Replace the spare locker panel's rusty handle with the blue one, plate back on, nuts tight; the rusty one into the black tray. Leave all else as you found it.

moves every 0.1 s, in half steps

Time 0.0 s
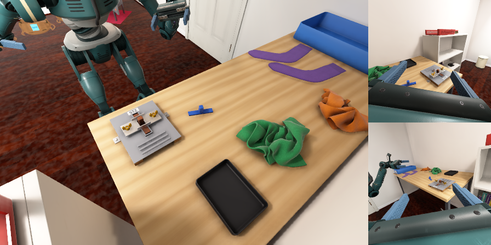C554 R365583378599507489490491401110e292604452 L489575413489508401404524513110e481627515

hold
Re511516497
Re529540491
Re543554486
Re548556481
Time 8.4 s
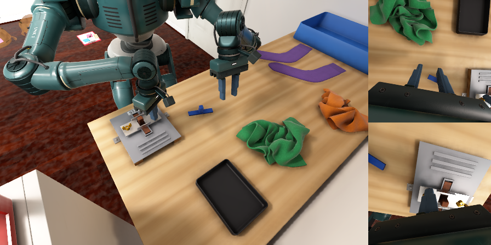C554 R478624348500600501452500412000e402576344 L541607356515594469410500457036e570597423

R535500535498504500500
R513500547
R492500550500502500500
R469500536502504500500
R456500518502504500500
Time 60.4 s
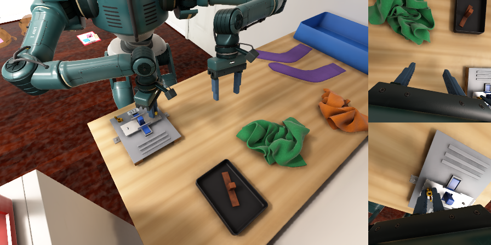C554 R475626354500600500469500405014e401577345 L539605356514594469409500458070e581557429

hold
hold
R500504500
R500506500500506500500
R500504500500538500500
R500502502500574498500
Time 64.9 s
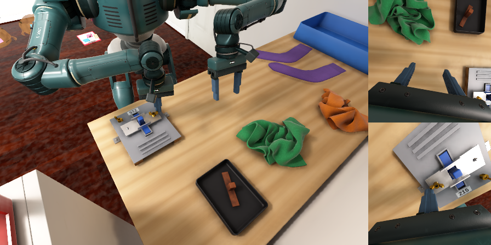C554 R480624356499600500403499475000e407577345 L539605356514594469409500458070e581557429

R495498452500482498500
R473500460500482500500
R456500477498482500500
R451500498498482500500
R456502520500482500500
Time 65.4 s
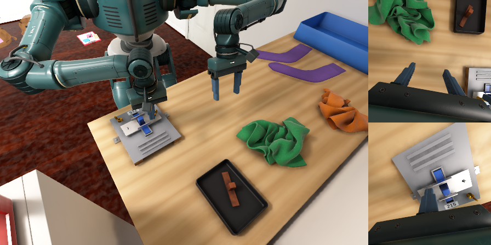C554 R474624349501600500409501458000e398575344 L539605356514594469409500458070e581557429

R474502539500482502500
R494502548500480502500
R518500546501480502500
R537500534502482500500
R546500513502482500500
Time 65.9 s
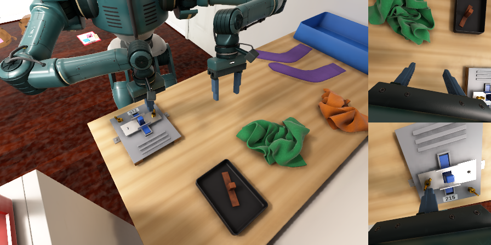C554 R474624359500600500418500443000e400576344 L539605356514594469409500458070e581557429

R546500489500482500500
R533500467500482500500
R517500455500482498500
R493500453500482498500
R471500460498482500500
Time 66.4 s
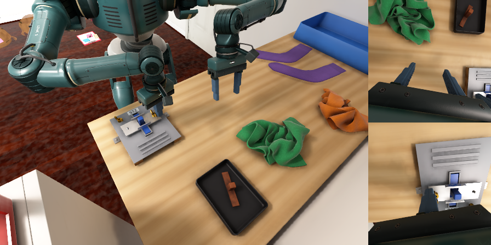C554 R480624351500600501429501430000e405574344 L539605356514594469409500458070e581557429

R456500477498482500500
R452500501500482500500
R459500523500482502500
R472502540500480502500
R497502547500480500500
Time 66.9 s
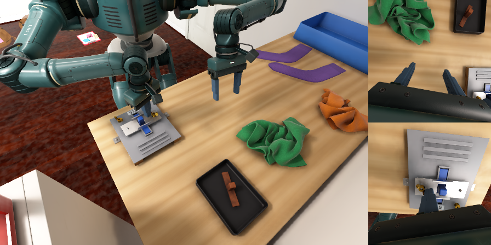C554 R470624353500600500442500418000e395574344 L539605356514594469409500458070e581557429

R520500544500482500500
R537500532502482500500
R547500511502482500500
R544500488500482500500
R534500469500482500500
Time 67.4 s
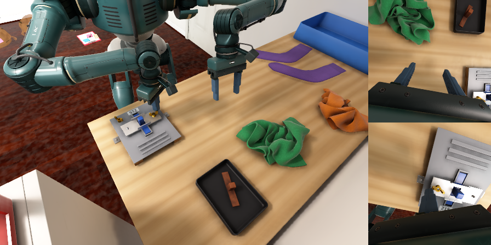C554 R479624358500600500457500410000e405574344 L539605356514594469409500458070e581557429

R515500456500482500500
R494500451500482500500
R471500460498482500500
R456500477498482500500
R452500503500482500500
